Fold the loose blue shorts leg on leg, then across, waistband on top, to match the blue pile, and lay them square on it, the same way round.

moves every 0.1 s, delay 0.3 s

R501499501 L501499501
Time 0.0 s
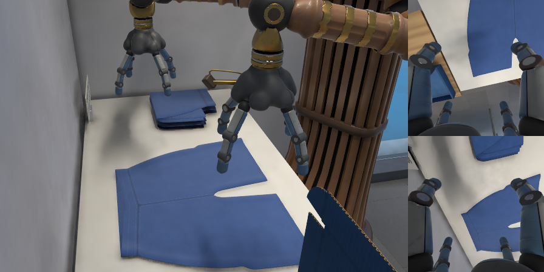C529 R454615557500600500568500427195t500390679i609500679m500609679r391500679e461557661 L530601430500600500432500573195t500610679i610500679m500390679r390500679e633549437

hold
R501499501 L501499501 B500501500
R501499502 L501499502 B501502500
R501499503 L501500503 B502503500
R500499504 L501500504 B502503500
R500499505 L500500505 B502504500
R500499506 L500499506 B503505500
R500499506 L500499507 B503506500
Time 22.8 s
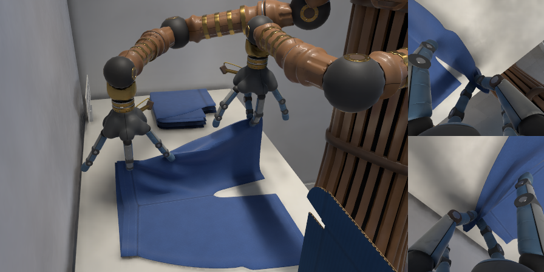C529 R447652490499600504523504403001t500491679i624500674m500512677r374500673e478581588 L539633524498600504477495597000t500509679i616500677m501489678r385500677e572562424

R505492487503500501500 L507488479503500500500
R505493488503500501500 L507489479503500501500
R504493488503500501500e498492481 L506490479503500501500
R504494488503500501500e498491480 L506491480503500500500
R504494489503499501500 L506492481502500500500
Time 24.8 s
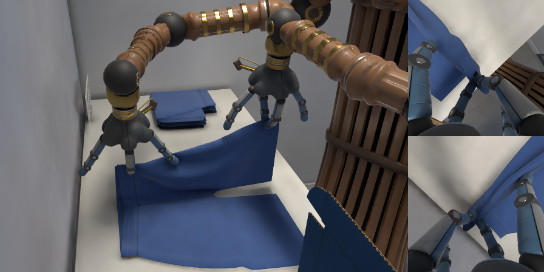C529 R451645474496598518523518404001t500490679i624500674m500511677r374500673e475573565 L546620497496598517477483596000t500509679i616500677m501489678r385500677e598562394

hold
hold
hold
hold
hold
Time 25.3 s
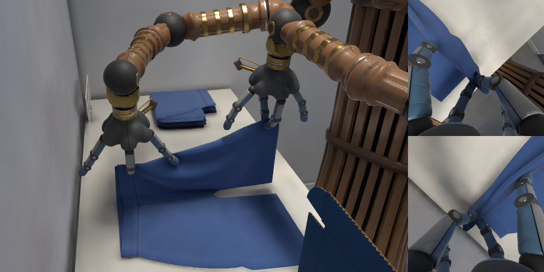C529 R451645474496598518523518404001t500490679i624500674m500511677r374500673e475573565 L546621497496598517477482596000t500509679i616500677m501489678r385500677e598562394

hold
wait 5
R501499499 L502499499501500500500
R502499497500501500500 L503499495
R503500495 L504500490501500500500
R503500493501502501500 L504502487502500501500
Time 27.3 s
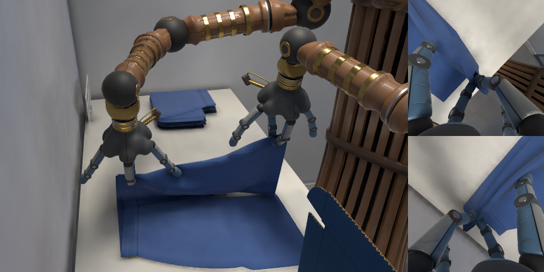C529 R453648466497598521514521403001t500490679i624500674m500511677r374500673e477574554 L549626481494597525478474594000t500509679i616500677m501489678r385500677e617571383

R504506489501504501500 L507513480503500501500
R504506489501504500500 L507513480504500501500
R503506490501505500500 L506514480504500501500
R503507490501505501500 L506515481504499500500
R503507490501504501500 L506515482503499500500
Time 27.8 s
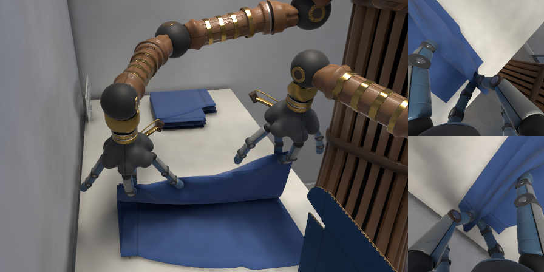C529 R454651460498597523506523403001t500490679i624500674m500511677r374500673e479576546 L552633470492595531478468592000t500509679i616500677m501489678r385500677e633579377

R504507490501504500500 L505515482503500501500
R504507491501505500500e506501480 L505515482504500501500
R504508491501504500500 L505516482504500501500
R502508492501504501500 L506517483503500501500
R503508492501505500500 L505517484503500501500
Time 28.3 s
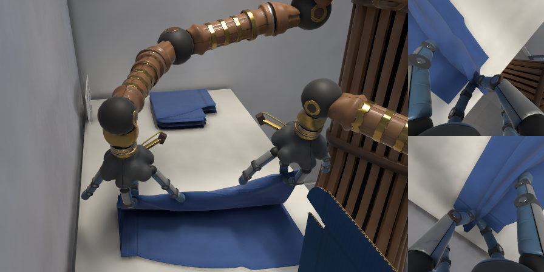C529 R456656454501597526497526403001t500490679i624500674m500511677r374500673e481578537 L555641459491592538479461589000t500509679i616500677m501490678r385500677e647587375

R503508493501504500500 L504516485503500501500
R503509493501504500500 L504517486503500501500
R502509493 L504517486503500501500e516516505
R502508494500502501500 L504517487503500501500e513516506
R502508495500501501500 L504517489
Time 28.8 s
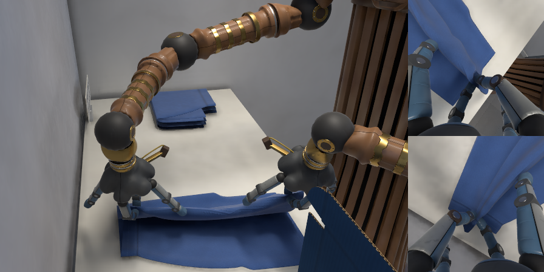C529 R457661449503596528489528405001t500490679i624500674m500511677r374500673e484580529 L557651450490589545480454586000t500509679i616500677m501490678r385500677e659595376

R502508495500500500500 L504516491
R502508495 L503515491
R501507496 L502516492
R502507497 L502515493
R502506498 L502513495
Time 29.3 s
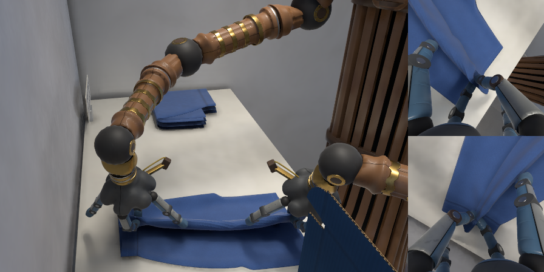C529 R458666445504596529486530406001t500490679i624500674m500511677r374500673e488582523 L559661443489587549480450584000t500509679i616500677m501490678r385500677e667602379

R501506499 L502512496
R501505500 L502511497
R501504500 L501508499
L501504500
hold
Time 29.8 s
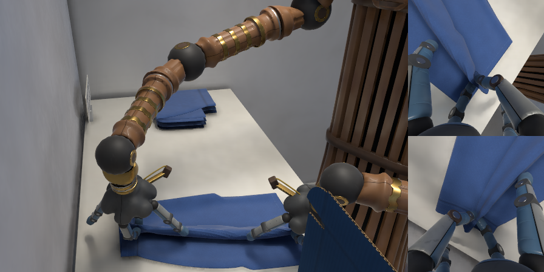C529 R458671443504596529486529406001t500490679i624500674m500511677r374500673e490585520 L560669439489587549480450584000t500509679i616500677m501490678r385500677e669605380

R501499501500500500500
hold
hold
hold
R500500502 L500500502
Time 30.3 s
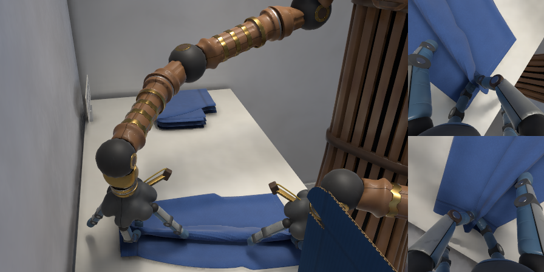C529 R458672443504596529486530406001t500490679i624500674m500511677r374500673e490585519 L560672438489587548480450584000t500509679i616500677m501490678r385500677e670606380

R500500503 L499500502
hold
hold
L501499501
hold
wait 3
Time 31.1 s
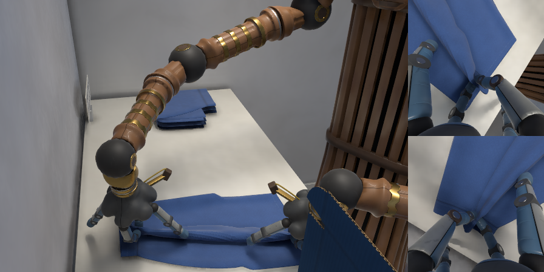C529 R458672443504596529486530406001t500490679i624500674m500511677r374500673e490585520 L560672439489587548480450584000t500509679i616500677m501490678r385500677e669606380

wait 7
R501499500t500528479i503500498m500464471r496500497 L501499500t500471478m499538469r499500499
R501499499499500500500t500516487i506500497m500476482r491500494 L501499499499500500500t500483486i509500496m499525481r491500495
R501499498498500500500t500496496i513500491m500500496r490500493 L501499498498500499500t500505496i517500491m499500495r478500487
R502499498498500500500t500484500i519500486m499516502r484500487 L501499498497500499500t500517500i522500487m499484501r478500487
R502499498498500501500t500483501i514500490m499519504r490500492 L501499498497500500500t500518501i516500489m499480503r484500489
R501499499498500501500t500485503i510500492m500518505r492500493 L501499498498500500500t500515502i514500489m500481504r488500490
R501499499498500500500t500495501i506500495m500507502r494500495 L501499498498500499500t500505501i509500493m500492502
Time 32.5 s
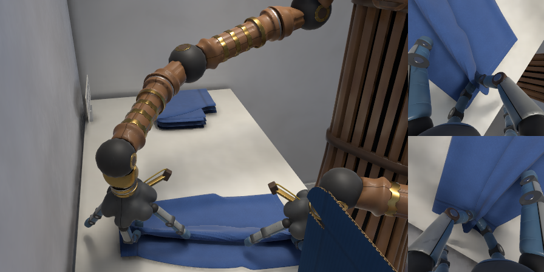C529 R459672442504596528486528405005t500487677i631500669m501511674r367500668e490585520 L560672438489588547480452585003t500513677i628500671m500490675r370500669e669605380

R501499499498500500500m500501500r495500496 L501499498497500499500t500500501m500499500
R501499498498500500500t500502500 L501499498t500498500m500501500
R501499498498500500500r495500496 L501499499498500500500r499500500
R502499498498500500500m500499500r495500495 L502499499497500499500
R502499499498500501500 L502499498497500499500
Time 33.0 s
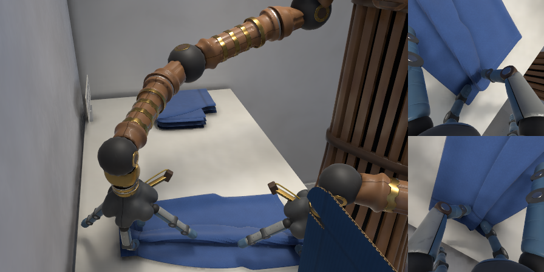C529 R459672440503597524486525404038t500471679i644500659m500529679r360500663e490586521 L560672436490590543479456587038t500529679i646500657m500471679r355500657e668603379

R501499499498500501500r496500496 L501499498
R502499498498500500500r497500497 L500499498498500500500
R502498498498500500500r497500497 L501499498497500500500
R501499499498500500500 L501499499498500499500
R501499500r497500497e501497496 L501499500e497502501
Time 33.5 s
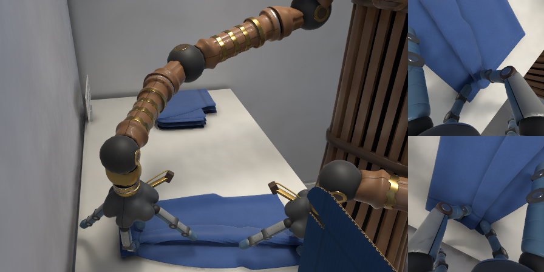C529 R459672439503598521485521403036t500472679i645500659m500528679r358500661e489586523 L561672434491592539479460589036t500528679i646500658m500472679r354500657e667601378

Rr497500497 L500499500499500500500
Rr494500494
hold
Rt500497500m500502500 Lt500504500m500497500
R500497501500497500500t500492500m500508500 L501497501500498500500t500509500m500492500
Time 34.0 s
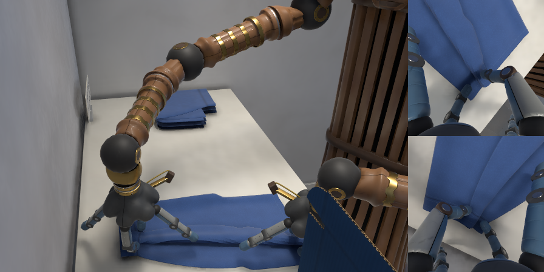C529 R460672438503598519485519403036t500472679i645500659m500528679r361500664e488585523 L561671433491593536479463590036t500528679i646500658m500472679r354500657e667600378

R501495501499494500500t500487500m500513500 L501495502499496499500t500514500m500486500
R502494502499493499500t500484500m500517500 L500494502499494499500t500516500m500483500
R501493503499492499500t500483500m500518500 L500494502499494498500t500517500m500482500
R501493502499491499500t500484500m500517500 L500493502498493498500t500515500m500483500
R502493502499490499500m500512500 L499493503498492498500
R502492503499489499500 L499493504498492498500
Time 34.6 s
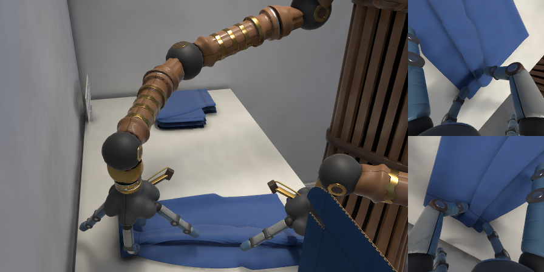C529 R460671438502598519493519402061t500459679i645500659m500540679r360500663e488585524 L561670433490593535473464589063t500542679i646500658m500459678r354500657e667599378

R503492504499489499500 L499492504498491498500
R503493505499488499500 L498492505498491498500
R504493505498487499500 L497493506498491498500
R505493506498487499500e496497507 L497494507498490497500
R505494507499486499500e496495507 L497494508498489497500
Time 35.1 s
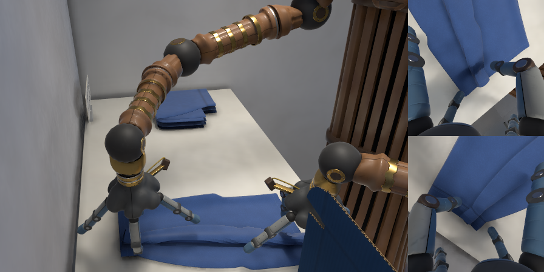C529 R461667439500599517513517402094t500443679i645500659m500557679r360500663e486583528 L560666434489595530458468585094t500557679i646500658m500443678r354500657e666597377

R506494507499485499500 L496495508498489497500
R507495508499485498500 L495496508498489497500
R508496508498485498500 L495496510497488497500
R508497509498485498500 L495496511497488498500e485503503
R508497510499484499500 L494497511497488498500e484505504
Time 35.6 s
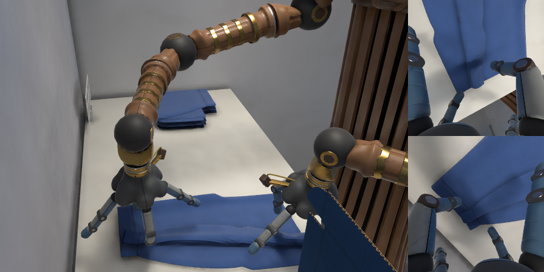C529 R463664441497599514539514409094t500443679i645500659m500557679r360500663e483581534 L558663438489596524440474576095t500557679i646500658m500442678r354500657e661596376

R509498510499484499500 L493499511497488497500
R509499509498484498500 L493500511498488497500
R509500510498484498500 L493500511498487497500
R510500510499484498500e498500511 L494501512497487497500
R510501510499484498500e498499510 L493502512497488497500
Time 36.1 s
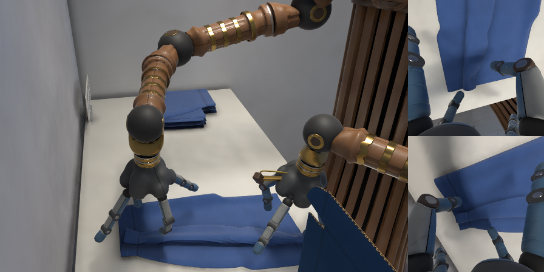C529 R467663446496599510565510425094t500443679i645500659m500557679r360500663e480581543 L555662443489598517422481560095t500557679i646500658m500442678r354500657e652597378

R510502510498484498500e498501511 L493503511497488497500
R510503510498484498500 L493503510497488497500
R509503509499484499500 L493504510497488497500
R509504509499484499500 L493505510498488497500
R509505509499485498500 L494505509498488497500
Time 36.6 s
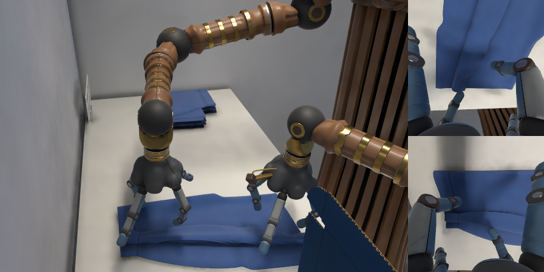C529 R472663451497600506584506447094t500443679i645500659m500557679r360500663e479581551 L551663448491599511410488542095t500557679i646500658m500442678r354500657e640598381

R509506508498485498500 L494505508497488497500
R509506507498485499500 L494506508497489498500
R508506507499486499500e499500505 L494507506498490498500
R507506505499488499500e500502504 L495507505498491498500
R507506505499490499500e501505504 L496506505498492498500
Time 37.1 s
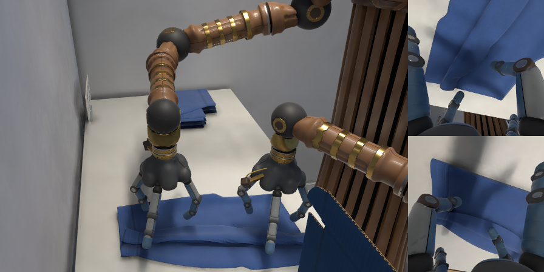C529 R477667456498600502598502478094t500443679i645500659m500557679r360500663e478583558 L546666453497600504402496517095t500557679i646500658m500442678r354500657e629600385

R507507505499494499500e501505502 L497507504499495499500
R506506503 L497507503
R505506502500500500500 L497506502
R505506502 L498506501
R504506502 L498506501
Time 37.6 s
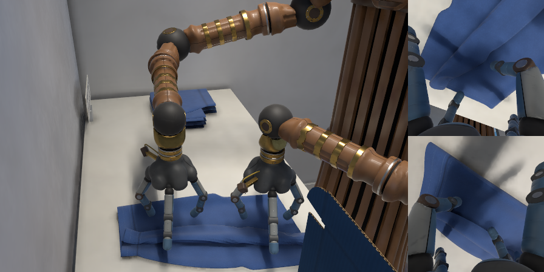C529 R480671459500600500600500499094t500443679i645500659m500557679r360500663e478585562 L543671456500600500400500501095t500557679i646500658m500442678r354500657e623603389

R504505502 L499506501
R504504502 L499505500
R503503501 L499504500
R502502500
hold
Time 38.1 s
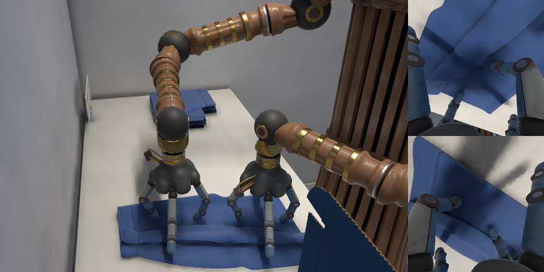C529 R482675460500600500600500499094t500443679i645500659m500557679r360500663e478587563 L541674457500600500400500501095t500557679i646500658m500442678r354500657e622604391

hold
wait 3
R502499499 L502500499
hold
hold
hold
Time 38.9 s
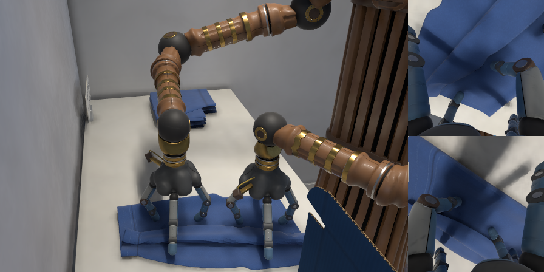C529 R483676460500600500600500499094t500443679i645500659m500557679r360500663e479588563 L541676457500600500400500501095t500557679i646500658m500442678r354500657e622605391

R501499497 L501499497
R501499493 L501499494
R501499491 L501499492
R501499491 L502499491
R501499491 L502499491
R501499490 L501499491
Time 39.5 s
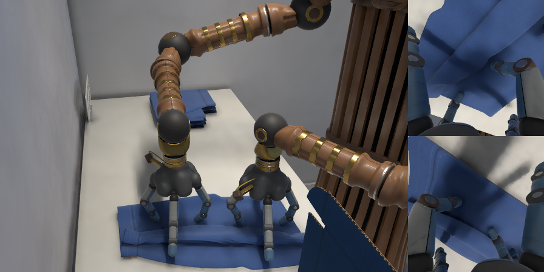C529 R483676458500600500600500499094t500443679i645500659m500557679r360500663e479588561 L541676455500600500400500501095t500557679i646500658m500442678r354500657e622604390

R501499489 L501499491
R501499489 L501500491
R501498489 L501500490e505502499
R501498489 L501499490
R501499489 L501499490
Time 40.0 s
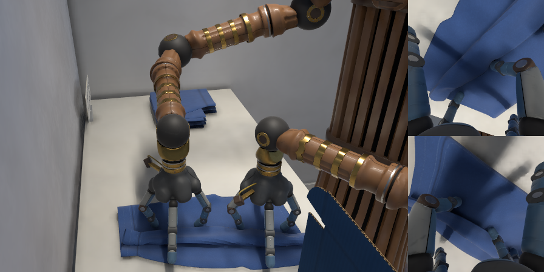C529 R483676452500600500600500499094t500443679i645500659m500557679r360500663e479588556 L541676450500600500400500501095t500557679i646500658m500442678r354500657e625603389

R501499489 L501499490
R501499488 L501499490
R501499489 L501499490
R501499490 L501500491
R501499490 L501500491
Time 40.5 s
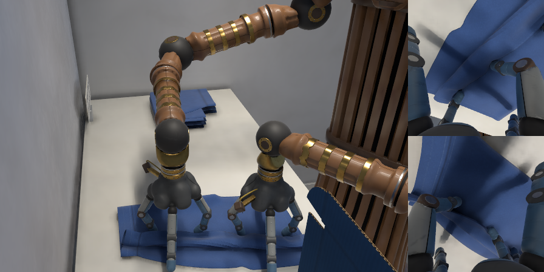C529 R483676446500600500600500499094t500443679i645500659m500557679r360500663e480588549 L541676445500600500400500501095t500557679i646500658m500442678r354500657e628603387

R501499491 L501499492
R501498491e502496487 L501499492
R500498492e502497488 L501499492
R501499493 L500499493m500500501
R502500496
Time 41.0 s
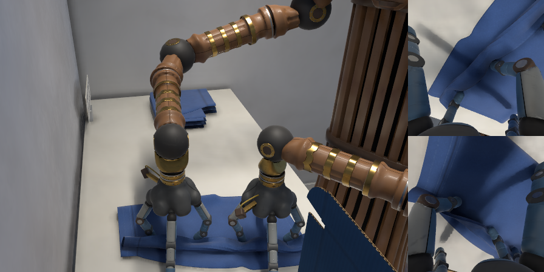C529 R483676440500600500600500499094t500443679i645500659m500557679r360500663e482588544 L541676439500600500400500501095t500557679i646500658m500442678r354500657e630602386

R501499499 Lm501501501
Lm501501500
hold
hold
hold
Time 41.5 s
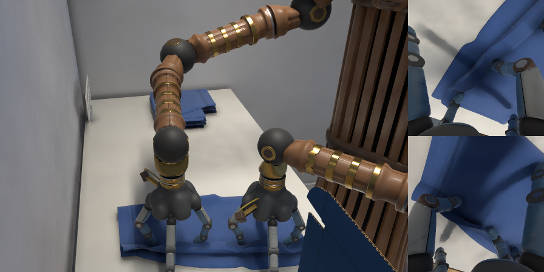C529 R483675437500600500600500499094t500443679i645500659m500557679r360500663e482587540 L541675436500600500400500501095t500557679i646500658m499442679r354500657e631601385

R501499497 L501499496m501500500
R501499493 L501499493
R501499492 L501500492
R501499492 L501500492
R501499491 L501499491
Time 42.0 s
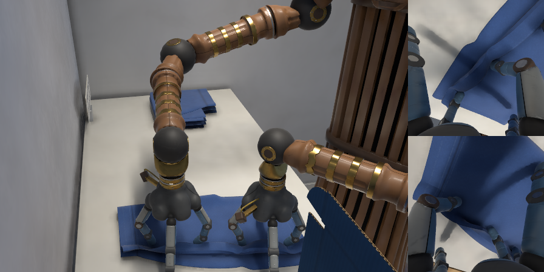C529 R483675436500600500600500499094t500443679i645500659m500557679r360500663e482587540 L541675435500600500400500501094t500557679i646500658m500443679r354500657e632601385

R501499491 L501499491
R501499491 L501499490m502500499
R501498490 L501499490
R501498490 L501499490
R500498491 L501499491m501498500
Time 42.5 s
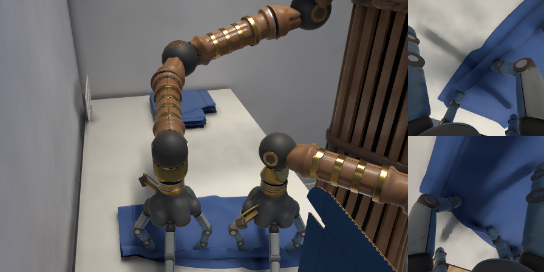C529 R483675431500600500600500499094t500443679i645500659m500557679r360500663e484587535 L541675430500600500400500501094t500557679i646500658m500443679r354500657e634600384

R501498491 L501499491m501498501
R501498491 L500498492m500499501
R501498491 L500498492
R501498492 L501499492m499500500
R500498493 L501498492m499500500
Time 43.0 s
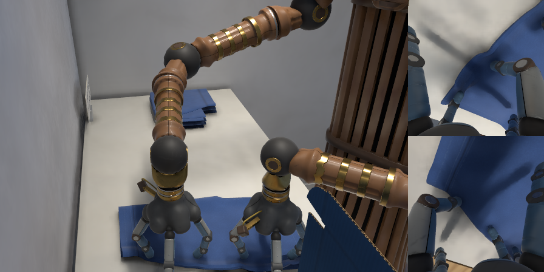C529 R483675425500600500600500499094t500443679i645500659m500557679r360500663e486587529 L541675425500600500400500501094t500557679i646500658m501443678r354500657e636599382

R500498493 L500498493
R501498493 L500498493
R501498494 L501498494
R500498495 L501498495
R501498495 L500498496
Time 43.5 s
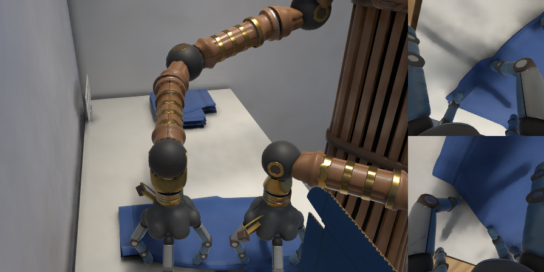C529 R483674420500600500600500499094t500443679i645500659m500557679r360500663e488586524 L541675420500600500400500501095t500557679i646500658m500442679r354500657e637598381

hold
hold
hold
hold
hold
